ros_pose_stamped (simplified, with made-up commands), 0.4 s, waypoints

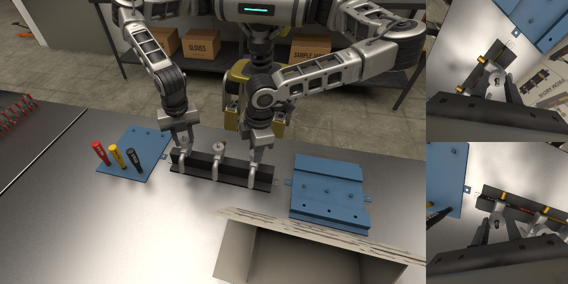R 495 -96 981, 0 1 -100, -62 79 0, 33. L 469 123 981, 0 -1 -100, 83 55 0, 32. Base. Camera 896 223 1498, -60 -33 -73, -40 91 -8
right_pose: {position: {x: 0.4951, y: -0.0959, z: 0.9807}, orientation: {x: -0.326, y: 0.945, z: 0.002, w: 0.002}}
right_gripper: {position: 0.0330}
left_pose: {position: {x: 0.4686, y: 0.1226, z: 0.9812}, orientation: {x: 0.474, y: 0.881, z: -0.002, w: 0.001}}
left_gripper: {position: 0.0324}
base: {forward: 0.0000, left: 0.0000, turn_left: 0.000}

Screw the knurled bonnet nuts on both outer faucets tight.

right_pose: {position: {x: 0.4945, y: -0.0967, z: 0.9816}, orientation: {x: 0.120, y: 0.993, z: 0.002, w: 0.001}}
right_gripper: {position: 0.0002}
left_pose: {position: {x: 0.4687, y: 0.1227, z: 0.9822}, orientation: {x: 0.805, y: 0.593, z: -0.001, w: 0.001}}
left_gripper: {position: 0.0226}
base: {forward: -0.0001, left: 0.0000, turn_left: 0.000}
